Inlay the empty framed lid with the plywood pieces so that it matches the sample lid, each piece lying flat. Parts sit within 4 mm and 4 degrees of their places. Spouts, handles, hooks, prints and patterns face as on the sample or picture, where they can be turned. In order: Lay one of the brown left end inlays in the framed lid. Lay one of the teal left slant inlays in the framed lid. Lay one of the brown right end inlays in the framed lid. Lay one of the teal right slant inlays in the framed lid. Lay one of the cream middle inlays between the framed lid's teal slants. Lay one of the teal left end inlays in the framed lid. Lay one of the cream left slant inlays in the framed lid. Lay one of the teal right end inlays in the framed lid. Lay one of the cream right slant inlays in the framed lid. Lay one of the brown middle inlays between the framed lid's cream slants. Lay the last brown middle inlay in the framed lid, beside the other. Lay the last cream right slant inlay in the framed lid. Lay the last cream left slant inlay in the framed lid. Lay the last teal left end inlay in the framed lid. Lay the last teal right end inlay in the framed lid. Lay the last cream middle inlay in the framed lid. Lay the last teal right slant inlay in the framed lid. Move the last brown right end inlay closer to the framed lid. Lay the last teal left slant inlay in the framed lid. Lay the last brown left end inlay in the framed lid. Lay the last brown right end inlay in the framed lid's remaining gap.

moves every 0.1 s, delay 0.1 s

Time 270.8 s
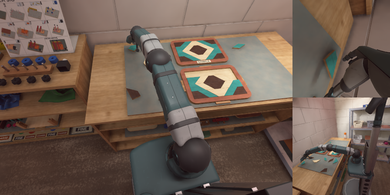C557 R479660470540574554412516544071t515488623i515605623m506544574e511592348 E487557

R494507505501499500500
hold
hold
hold
hold
hold
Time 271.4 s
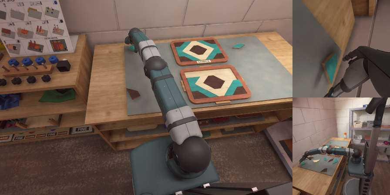C557 R477662472540573556411515543071t515488623i515605623m506544574e509603350 E487557

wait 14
R500506499
R500512499
R500514500
R500512500501500500500
R503508496
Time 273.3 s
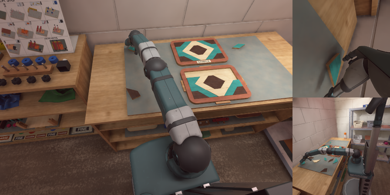C557 R477666472540573556411515543071t515488623i515605623m506544574e509605350 E487557

R506503490
R508499486
R510499484
R511500485500501500500
R511500486
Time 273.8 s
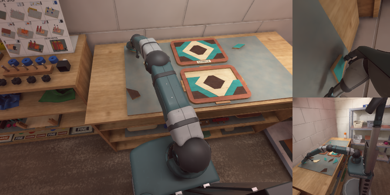C557 R480669467540572556411515543071t515488623i515605623m506544574e510593348 E487557

R512500487499501500500
R513499487499501500500
R514499488500502500500
R515500489
R515500490500502500500
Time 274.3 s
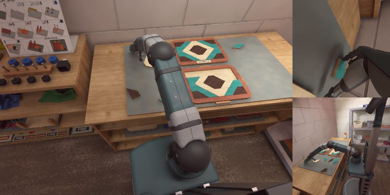C557 R487668459541572556412515545071t515488623i515606623m506544574e513581345 E487557

R516500491
R517500492499502500500
R517500493499502500500
R517500494500502500500
R516498495500502500500
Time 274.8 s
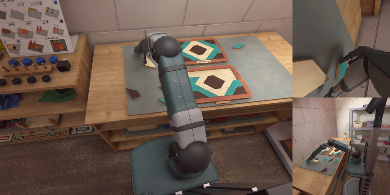C557 R496668454543572554414515549071t515488623i515606623m506544574e517574343 E487557

R510489497
R504479500499502501500
R501479502497506505500
R500483506496510510500
R500488508495512512500
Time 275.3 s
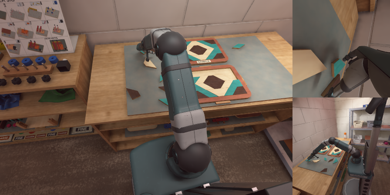C557 R499662453543575550416513553071t515488623i515606623m506544574e518570341 E487557

R500492507495513512500
R500494507495513512500
R500495507495513512500
R500496507495513512500
R501497507495513511500
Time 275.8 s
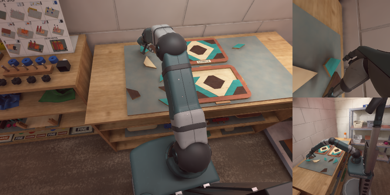C557 R499658456535588533430501571071t515488623i515606623m506544574e519572342 E487557

R501498507496513511500
R501498507496514511500
R501499507495514511500
R500499507495514511500
R500500507496514511500
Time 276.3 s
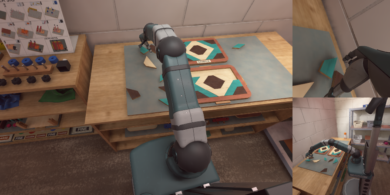C557 R499657460522596517451496587071t515488623i515606623m506544574e520578345 E487557

R501500506496514511500
R501502506496514510500
R501502507496514510500
R501503506496514510500
R502504506496514510500
